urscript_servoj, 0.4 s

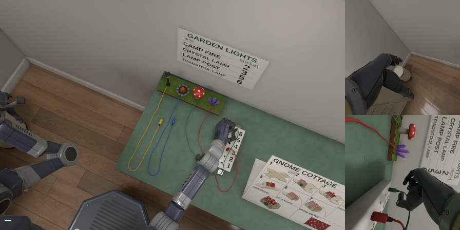R joints 31 34 -22 56 28 -16 -79, 714 -406 75, 60 -62 -50, 77 62 16, 14, tips 16 27 107, 17 68 108, 7 44 71, -10 40 62, -22 40 55. L joints -7 47 43 127 -44 -111 -14, 368 417 265, 6 1 -100, -54 -84 -4, 96, tips 15 12 123, 21 -106 124, 4 -106 125, -13 -107 122, -28 -104 102. Torso joints 624. Base. Camera 276 -305 1287, 30 14 -94, 42 -91 0
servoj([0.5324, 0.5972, -0.3882, 0.9755, 0.4801, -0.2874, -1.3845]) # right
rq_move(217) # right
set_thumb([0.016, 0.027, 0.107]) # right
set_index([0.017, 0.068, 0.108]) # right
set_middle([0.007, 0.044, 0.071]) # right
set_ring([-0.010, 0.040, 0.062]) # right
set_little([-0.022, 0.040, 0.055]) # right
servoj([-0.1254, 0.8268, 0.7428, 2.2089, -0.7745, -1.9327, -0.2474]) # left
rq_move(0) # left
set_thumb([0.015, 0.012, 0.123]) # left
set_index([0.021, -0.106, 0.124]) # left
set_middle([0.004, -0.106, 0.125]) # left
set_ring([-0.013, -0.107, 0.122]) # left
set_little([-0.028, -0.104, 0.102]) # left
set_torso([0.624])
set_base([0.000, 0.000, 0.0000])

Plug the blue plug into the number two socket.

servoj([0.3734, 0.4575, -0.1263, 1.2026, 0.4277, -0.2887, -1.0157]) # right
rq_move(218) # right
set_thumb([0.017, 0.027, 0.107]) # right
set_middle([0.007, 0.044, 0.074]) # right
set_ring([-0.010, 0.040, 0.065]) # right
set_little([-0.021, 0.039, 0.060]) # right
servoj([-0.1255, 0.8264, 0.7434, 2.2078, -0.7738, -1.9318, -0.2465]) # left
set_base([0.000, 0.000, 0.0003])
